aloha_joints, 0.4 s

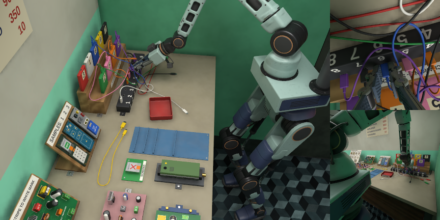R joints 49 54 14 109 -20 -30 -6, 595 -329 62, 74 -22 -64, 30 96 1, 15. Torso joints 398. Base. Camera 676 949 1044, -13 -69 -71, -98 18 0
[0.851, 0.941, 0.252, 1.910, -0.350, -0.517, -0.102, 0.11, 0.398, 0.000, 0.000, 0.000]

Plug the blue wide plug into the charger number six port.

[0.851, 0.941, 0.252, 1.910, -0.350, -0.517, -0.101, 0.18, 0.398, 0.000, 0.000, 0.000]
